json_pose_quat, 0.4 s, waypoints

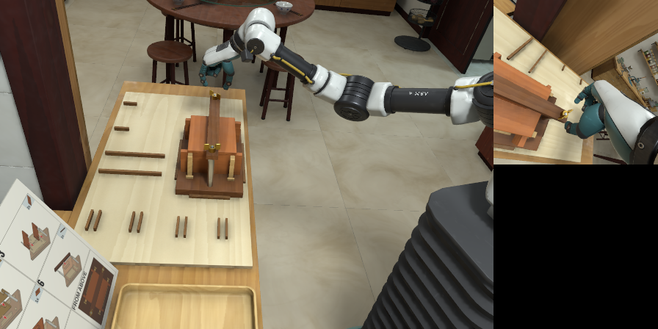R 508 -662 202, -6 -17 -98, 92 -40 1, 28, tips 15 18 125, 14 77 126, 6 43 74, -10 40 65, -21 39 60. Base. Camera 795 363 777, -29 -72 -63, -95 30 10
{"arm": {"position": [0.508, -0.662, 0.202], "rotation": [0.053, 0.833, 0.547, -0.070], "gripper": 0.028, "thumb": [0.015, 0.018, 0.125], "index": [0.014, 0.077, 0.126], "middle": [0.006, 0.043, 0.074], "ring": [-0.010, 0.040, 0.065], "little": [-0.021, 0.039, 0.060]}, "base": [0.000, 0.000, 0.000]}

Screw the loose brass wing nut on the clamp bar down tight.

{"arm": {"position": [0.517, -0.587, 0.256], "rotation": [0.052, 0.833, 0.546, -0.070], "gripper": 0.039, "thumb": [0.015, 0.010, 0.124], "index": [0.015, 0.084, 0.126], "middle": [0.006, 0.043, 0.075], "ring": [-0.010, 0.040, 0.066], "little": [-0.021, 0.039, 0.059]}}
